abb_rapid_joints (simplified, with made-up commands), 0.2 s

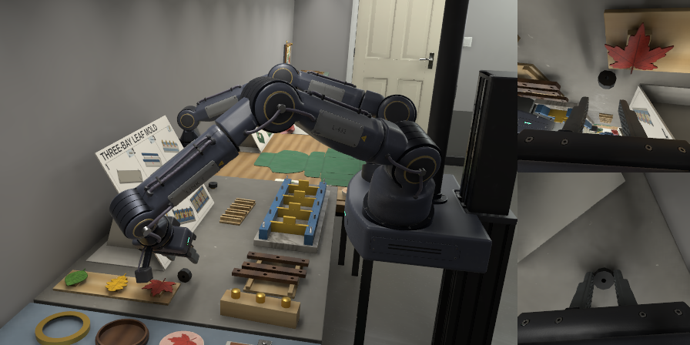R joints 1 76 0 39 -22 67 -53, 674 -192 19, 0 0 -100, 88 -48 0, 29. L joints 23 61 -22 56 33 90 40, 513 348 63, -15 -70 -70, 99 -14 -7, 44. Torso joints 589. Base. Camera 191 1263 570, 17 -94 -31, -98 -19 3
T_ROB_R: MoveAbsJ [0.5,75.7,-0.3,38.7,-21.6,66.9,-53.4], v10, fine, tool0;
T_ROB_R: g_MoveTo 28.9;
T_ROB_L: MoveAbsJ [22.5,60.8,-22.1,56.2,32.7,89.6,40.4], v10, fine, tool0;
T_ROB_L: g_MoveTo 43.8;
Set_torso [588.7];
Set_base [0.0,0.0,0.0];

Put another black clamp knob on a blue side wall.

T_ROB_R: g_MoveTo 0.0;
T_ROB_L: MoveAbsJ [22.7,61.4,-22.0,55.8,32.8,89.3,40.2], v30, fine, tool0;
Set_base [-0.1,-0.1,0.0];
